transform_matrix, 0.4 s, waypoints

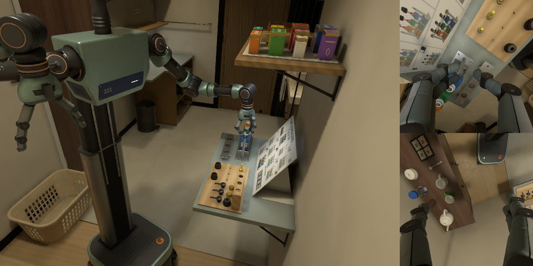R 331 -395 551, 0 0 -100, 0 100 0, 126, tips 0 -75 146, 12 74 147, -12 74 147. L 482 477 193, 5 3 -100, -65 -76 -5, 22, tips 0 20 145, 12 -19 146, -12 -19 146. Base. Camera 940 -649 882, -48 72 -51, 82 57 3
right matrix: -1.000 0.000 -0.002 0.331 0.000 1.000 0.000 -0.395 0.002 0.000 -1.000 0.551; gripper: 0.126; thumb: 0.000 -0.075 0.146; index: 0.012 0.074 0.147; middle: -0.012 0.074 0.147
left matrix: 0.762 -0.646 0.048 0.482 -0.648 -0.761 0.030 0.477 0.017 -0.054 -0.998 0.193; gripper: 0.022; thumb: 0.000 0.020 0.145; index: 0.012 -0.019 0.146; middle: -0.012 -0.019 0.146
base: 0.000 0.000 0.000

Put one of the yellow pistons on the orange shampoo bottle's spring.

left matrix: 0.756 -0.650 0.080 0.511 -0.653 -0.757 0.022 0.400 0.046 -0.069 -0.997 0.088; gripper: 0.023; middle: -0.012 -0.020 0.147
